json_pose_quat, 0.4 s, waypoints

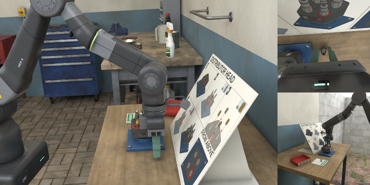R 618 -72 25, 1 0 -100, 16 -99 0, 30. Base. Camera 713 -873 475, -16 94 -31, 99 15 -5
{"arm": {"position": [0.618, -0.072, 0.025], "rotation": [0.001, -0.997, -0.079, -0.004], "gripper": 0.030}, "base": [0.000, 0.000, 0.000]}

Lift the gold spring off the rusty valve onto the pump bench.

{"arm": {"position": [0.619, -0.071, 0.043], "rotation": [0.001, -0.997, -0.079, -0.001]}}
